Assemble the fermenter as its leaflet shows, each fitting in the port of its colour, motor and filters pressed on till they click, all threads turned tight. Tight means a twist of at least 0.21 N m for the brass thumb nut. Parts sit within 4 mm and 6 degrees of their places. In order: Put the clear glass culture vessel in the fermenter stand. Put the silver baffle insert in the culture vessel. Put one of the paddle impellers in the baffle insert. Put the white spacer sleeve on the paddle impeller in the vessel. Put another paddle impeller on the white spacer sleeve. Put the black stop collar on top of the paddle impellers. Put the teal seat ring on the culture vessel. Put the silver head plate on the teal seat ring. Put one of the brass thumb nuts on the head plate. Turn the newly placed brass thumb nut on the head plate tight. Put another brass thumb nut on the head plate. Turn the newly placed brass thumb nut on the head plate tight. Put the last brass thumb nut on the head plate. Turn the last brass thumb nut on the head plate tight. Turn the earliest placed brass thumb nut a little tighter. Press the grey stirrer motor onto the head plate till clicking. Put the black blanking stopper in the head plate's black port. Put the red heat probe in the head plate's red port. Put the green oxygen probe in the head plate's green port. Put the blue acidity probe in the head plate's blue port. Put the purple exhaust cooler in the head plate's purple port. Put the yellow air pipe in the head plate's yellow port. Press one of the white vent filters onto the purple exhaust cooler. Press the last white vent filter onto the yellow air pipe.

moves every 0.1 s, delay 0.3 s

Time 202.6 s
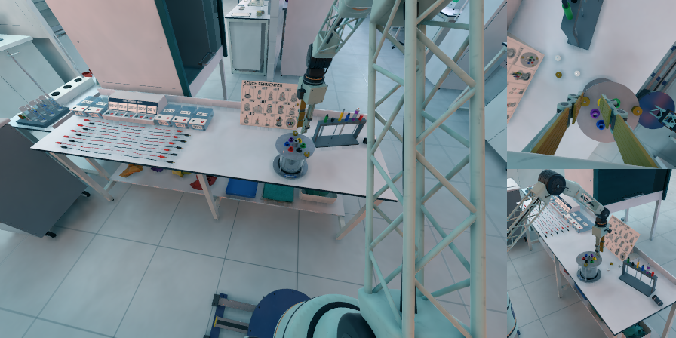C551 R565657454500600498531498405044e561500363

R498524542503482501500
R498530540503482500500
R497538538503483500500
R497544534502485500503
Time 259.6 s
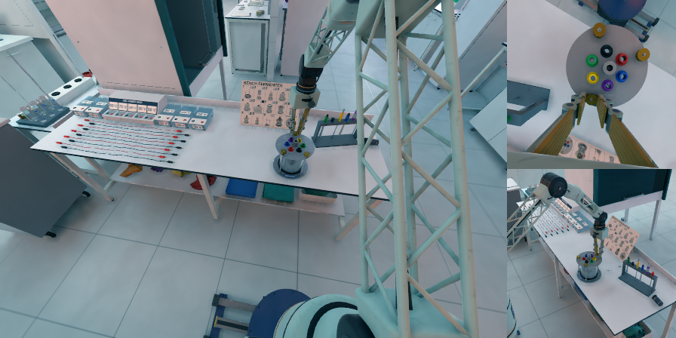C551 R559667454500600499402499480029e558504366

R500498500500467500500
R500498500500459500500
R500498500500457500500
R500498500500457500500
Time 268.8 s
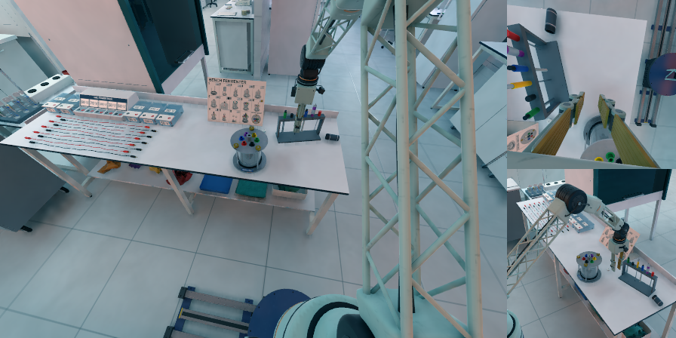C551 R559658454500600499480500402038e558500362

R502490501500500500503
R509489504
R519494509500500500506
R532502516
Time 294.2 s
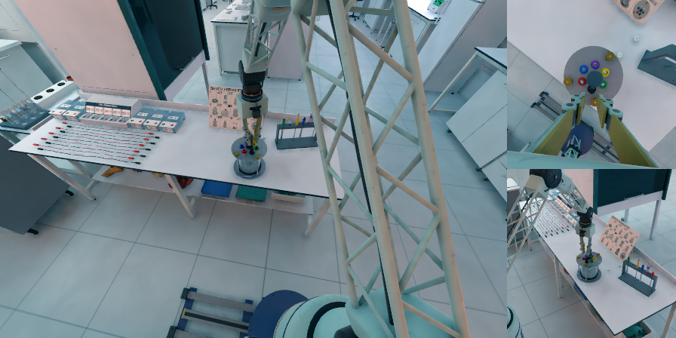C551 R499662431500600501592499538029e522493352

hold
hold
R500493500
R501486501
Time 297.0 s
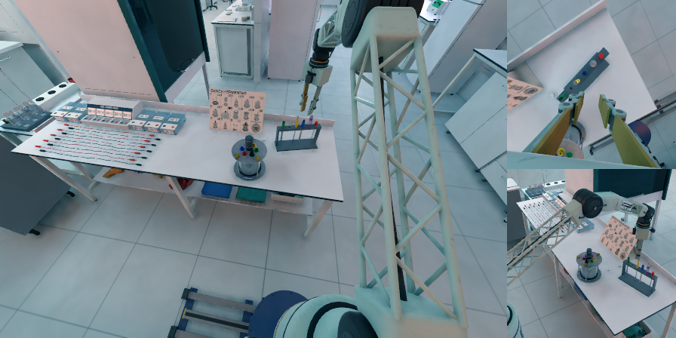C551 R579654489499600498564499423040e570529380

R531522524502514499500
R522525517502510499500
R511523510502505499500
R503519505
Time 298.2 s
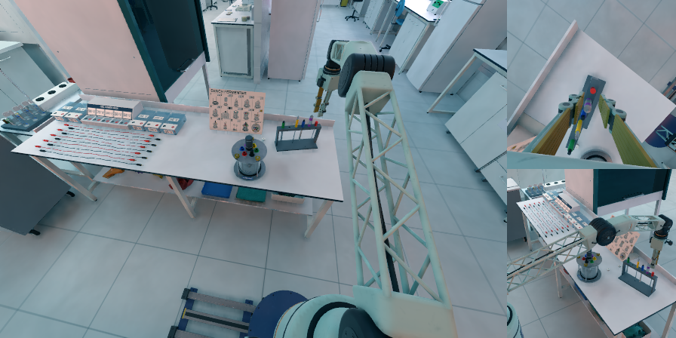C551 R602669506500600500533500406040e583565391

R500538499500501499500
R500537499
R500527500
R500516500
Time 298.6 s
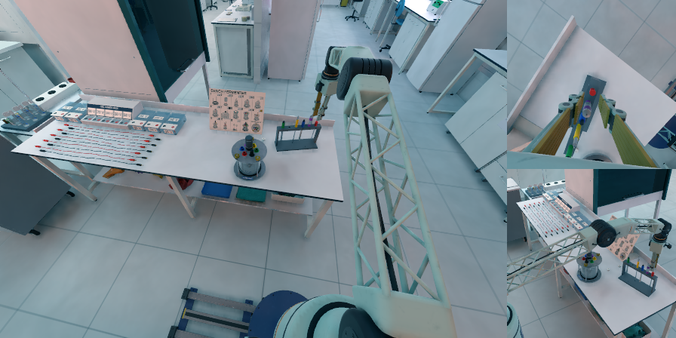C551 R602678506500600500532500405040e583569392

R500507501
R500502500
hold
hold
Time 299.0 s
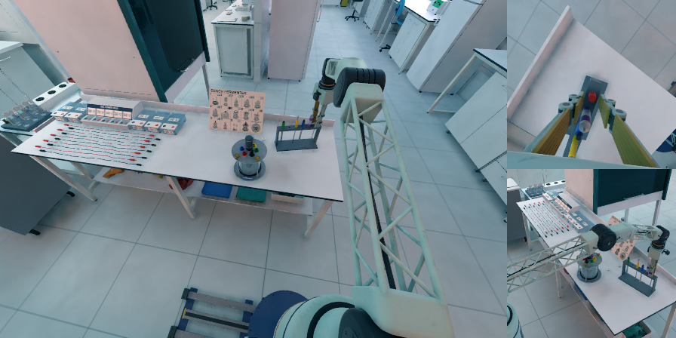C551 R602689506501600500532500405040e583575393

R500500500500500500460
R500500500
hold
hold
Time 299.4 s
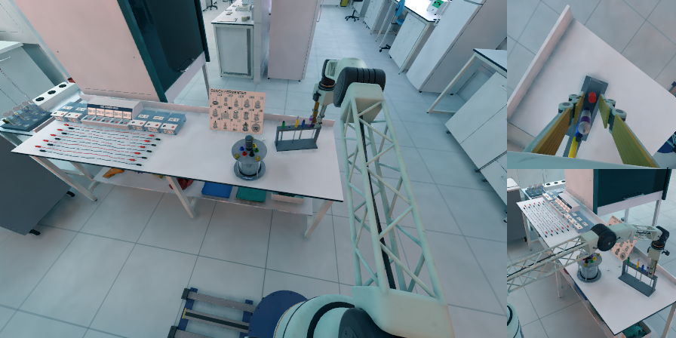C551 R602690506501600500532500405040e583575393

hold
hold
hold
hold
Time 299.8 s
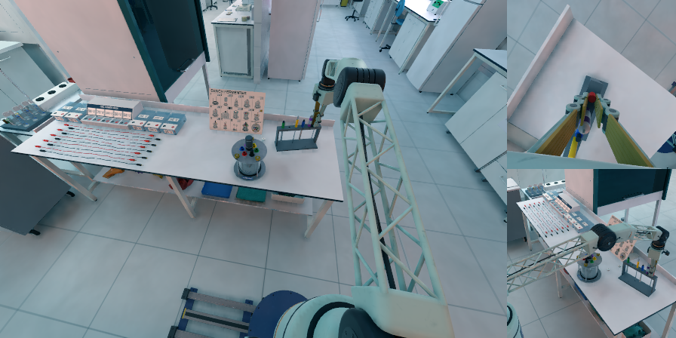C551 R602690505501600500532500405018e583575393

R500493500
R500484500
R500468500
R500458500
R500448500
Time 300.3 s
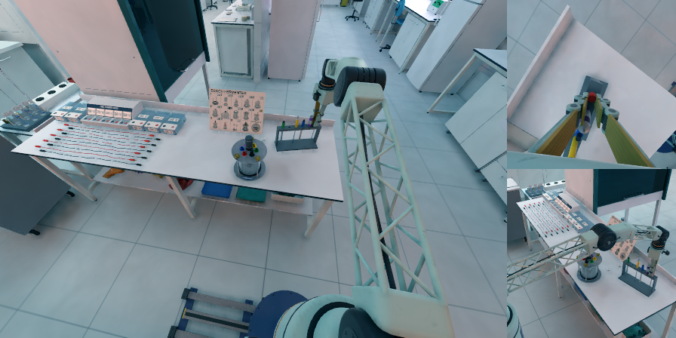C551 R602689505501600500532500405017e583574393

R500443499
R499442499
R498442498
R494443497499499501500
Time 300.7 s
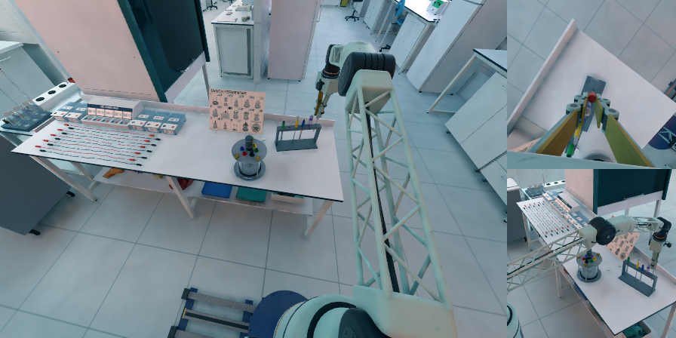C551 R602670506501600501532501405017e583564391

R489445493
R480449487499497500500
R471454482499496500500
R462464477499495500500
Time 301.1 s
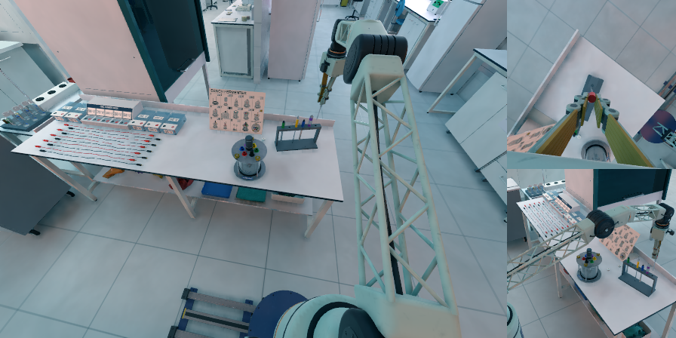C551 R601646505500600501533501405017e582553388

R457473474499494500500
R453483471498493500500
R451488470498493500500
R450491470498493500500
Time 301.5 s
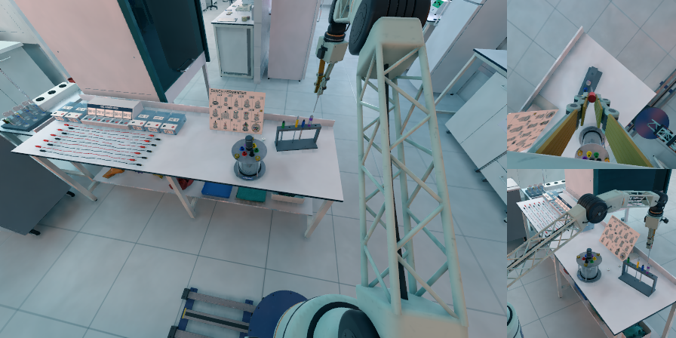C551 R588629497500600502538501408017e575531381

R450492470499493501500
R451493470499493501500
R451493469498493501500
R450493470498493501500
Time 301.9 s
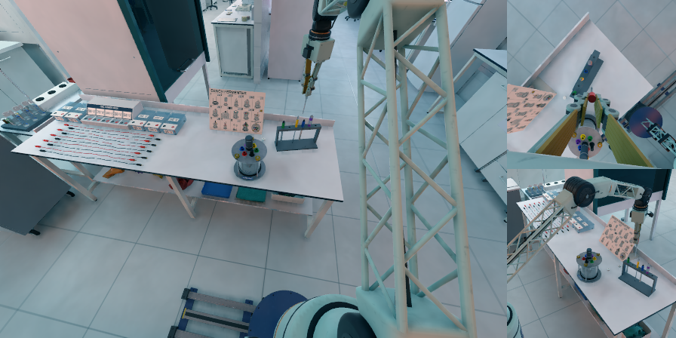C551 R568624484501600502548501412017e563511370

R451493470498493501500
R451493470498493501500
R450493470498493501500
R450493471499493501500
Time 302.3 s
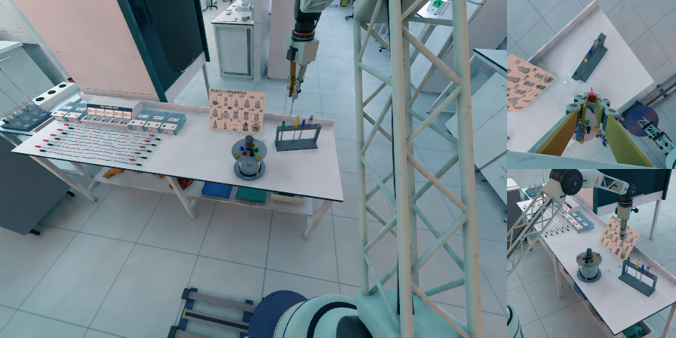C551 R547622471501600502556501417017e552497360

R450493470499493501500
R451493470498492501500
R451493470498492501500
R450495470498493501500
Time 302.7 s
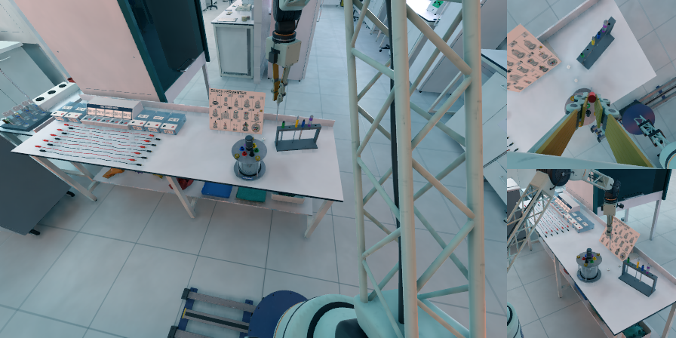C551 R527619459501600502564501424017e542488351

R450496470499493501500
R451501471499493501500
R453508472499493501500
R460521477499495501500
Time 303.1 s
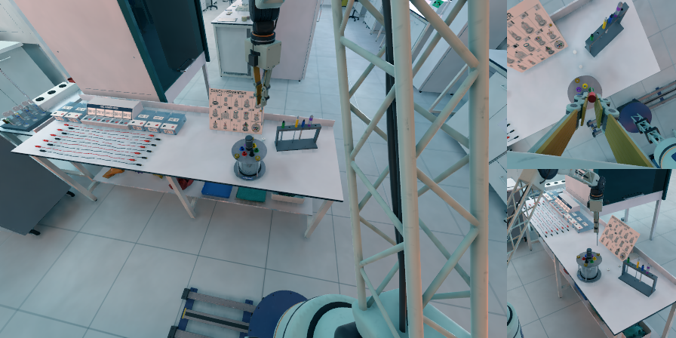C551 R506617446501600501572500431017e532481343

R470533482499496501500
R484547490
R494553497499499502500
R500554500
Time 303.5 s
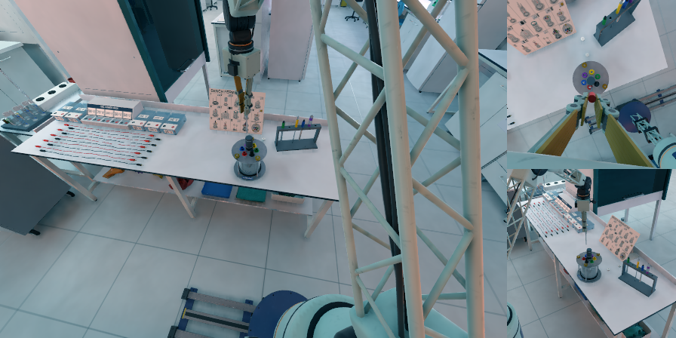C551 R488622435502600501578500437017e522478337

R501549501
R501535500
R501522500
R501509500
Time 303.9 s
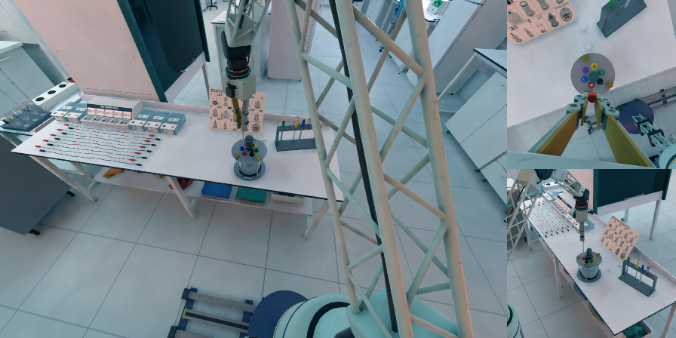C551 R485644433500600499579499439017e517486344

hold
hold
hold
R500501501
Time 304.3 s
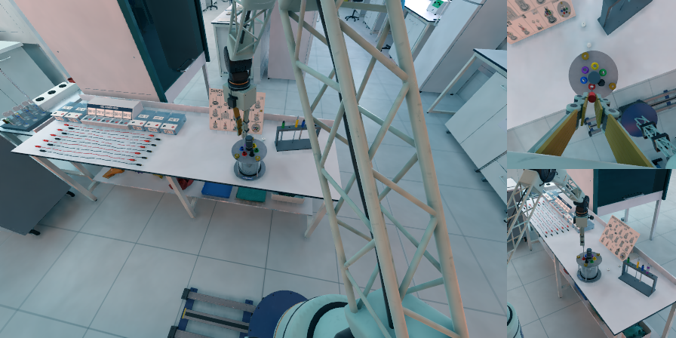C551 R486652433500600500579500439017e516491348

R500503500500500499500
R500505500
R500506500
R501506500
R501506500
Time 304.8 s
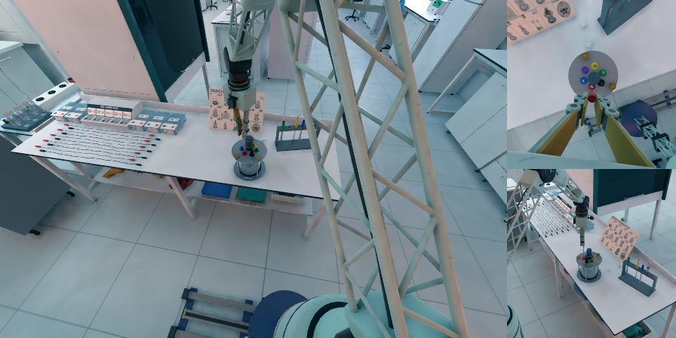C551 R486653433500600500579500439017e516491348

R500504500
hold
hold
hold
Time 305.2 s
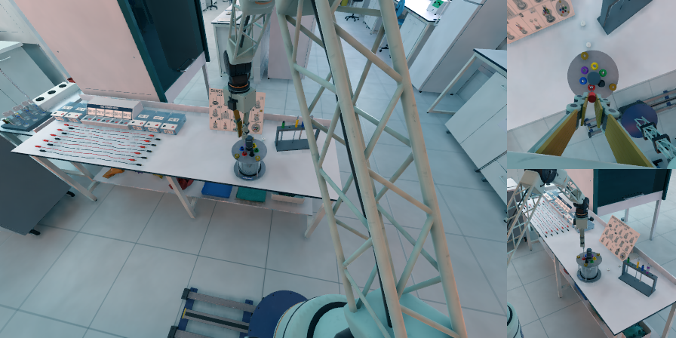C551 R486655433501600500579500439017e515492349

R500505500
R500512500
R500524500
R500532500
R500538500
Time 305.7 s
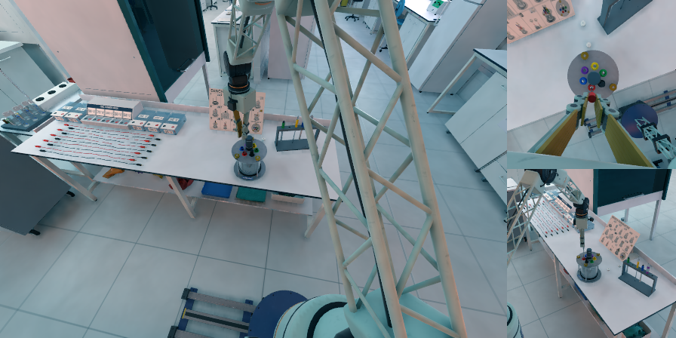C551 R486656433501600500579500439017e515493350

R500538500
R500532500
R500525500
R500518499
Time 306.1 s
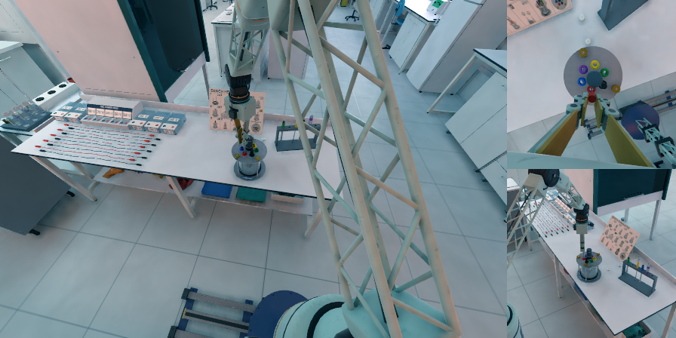C551 R486668433501600500579499439017e513500355

R500514500
R500511500
R500509500
R500506500
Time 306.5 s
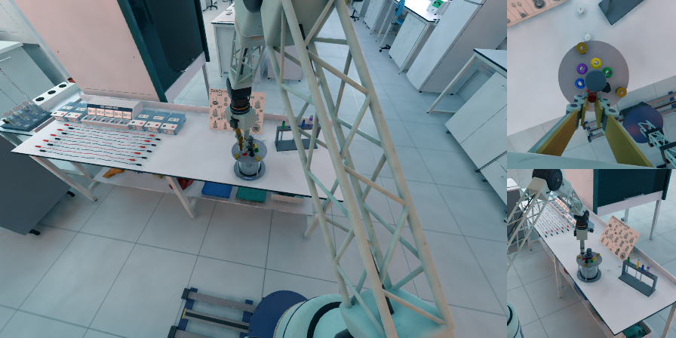C551 R486680433501600500579500439017e511506359

hold
hold
hold
R500500500500500500512
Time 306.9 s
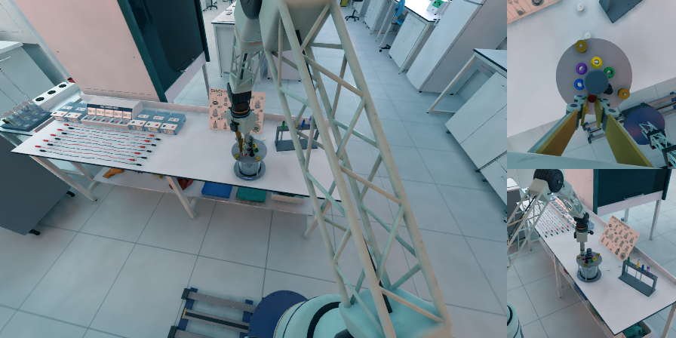C551 R486684433501600500579500439017e511508361

hold
hold
hold
hold
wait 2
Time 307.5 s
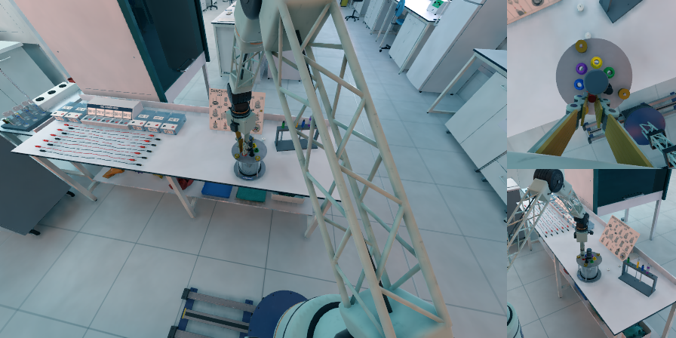C551 R486684433501600501579500439017e511508361

hold
R501494500
R501485500
R500471500
R500461500
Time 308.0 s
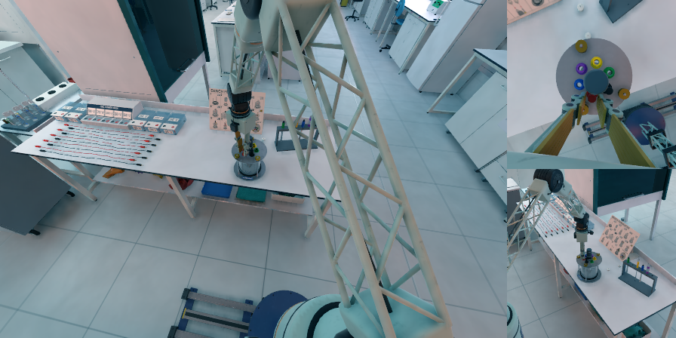C551 R486684433501600501579500439029e511508361

R500455500
R500456499
R500467500
R500480500
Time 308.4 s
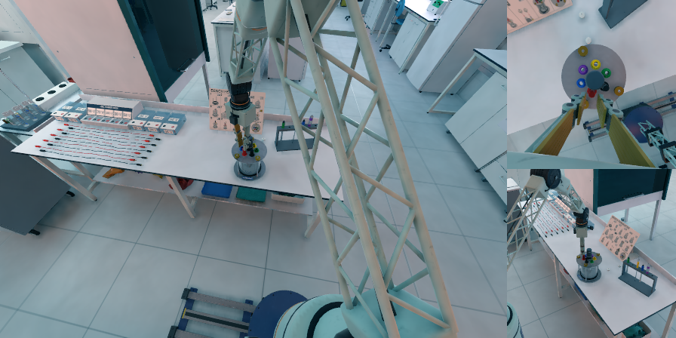C551 R486671433500600501579500439029e512502356

R500492501
hold
hold
hold
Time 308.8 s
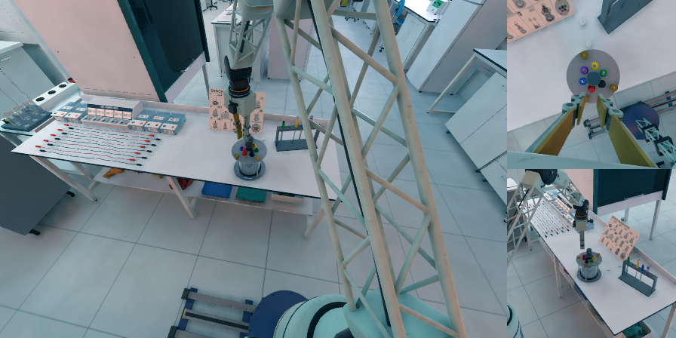C551 R486658433500600501579500439029e515494350

B500504500
B500515500
B500531500
B500544500
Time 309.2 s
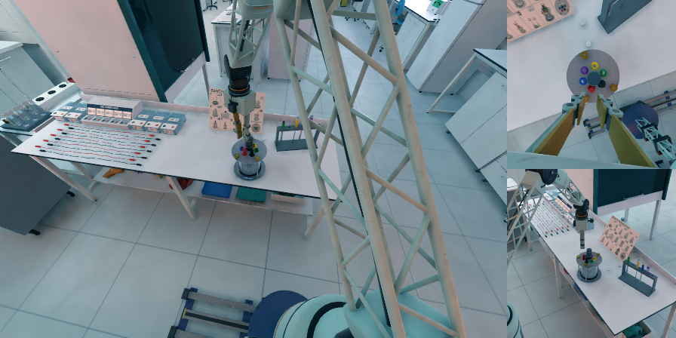C551 R486658433501600501579500439029e515494350

B500549500
B500545499
B500534499
B500518500
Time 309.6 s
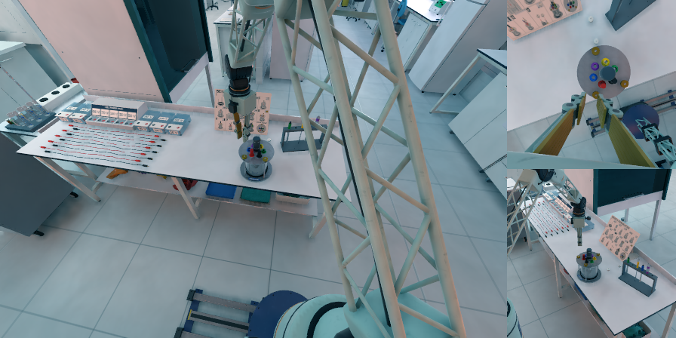C551 R486658433500600501579500439029e518494350

hold
hold
hold
hold
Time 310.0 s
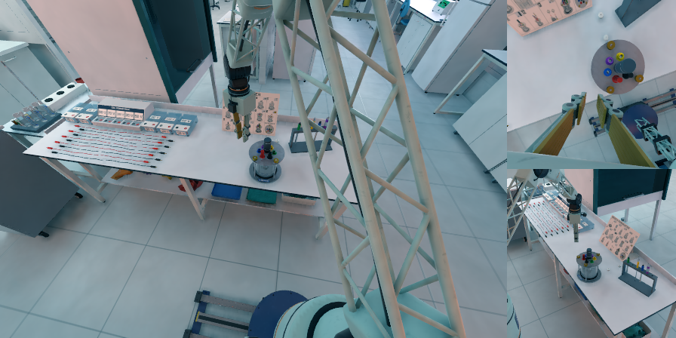C551 R486658433501600500579499439029e515494350

hold
hold
R500494500
R502488501
R511483507500503500500
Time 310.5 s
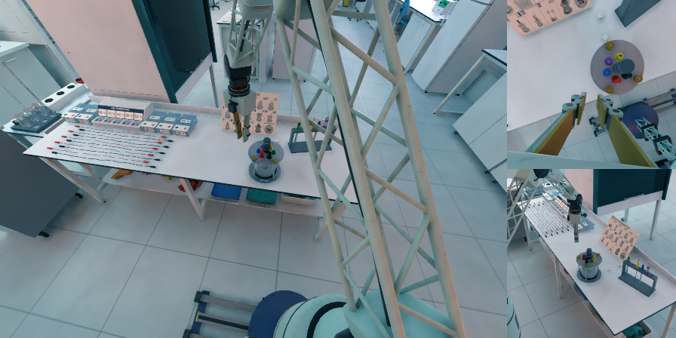C551 R486658433501600501579500439029e515494351

R522484515500506500500
R534490524499509500500
R542496529499510500503
R547501532500511500500
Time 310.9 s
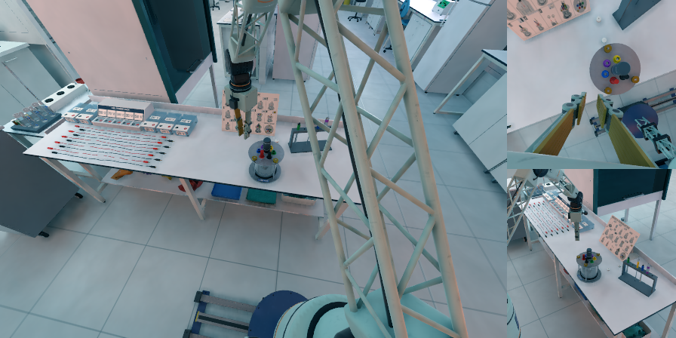C551 R489653435501600501577500437029e516492349

R548502533501512500504
R548503532501512500500
R547506533501512500500
R547508533501512499500
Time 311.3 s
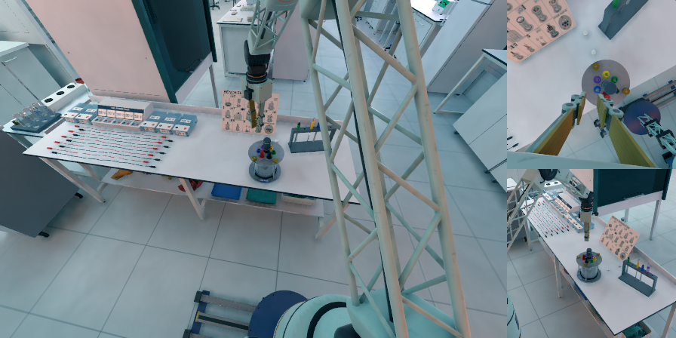C551 R506651447500600500567499426033e526495355

R547508532501512499503
R547508532501512499500
R547509532501512499500
R547509533502512499500
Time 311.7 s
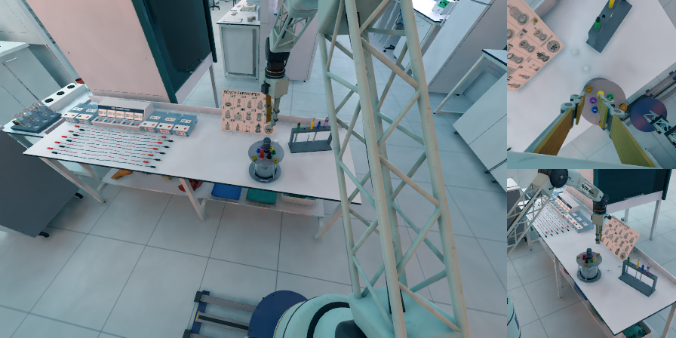C551 R526653461500600499553499415036e537502363

R546511533502512499503
R547512532502511499500
R546513532502511499500
R545515532502511499500
